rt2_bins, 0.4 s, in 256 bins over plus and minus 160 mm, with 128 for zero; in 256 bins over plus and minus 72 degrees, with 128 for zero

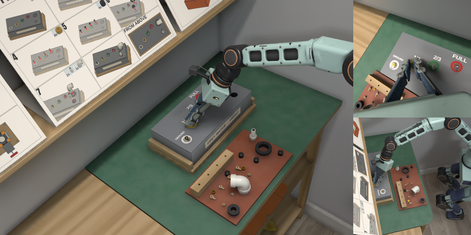R 659 290 920, 27 46 -85, 87 -49 1, 12. Base. Camera -160 704 1871, 64 -28 -71, -49 -87 -10

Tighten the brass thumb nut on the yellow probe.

0 129 128 127 127 129 85 255 128 128 128
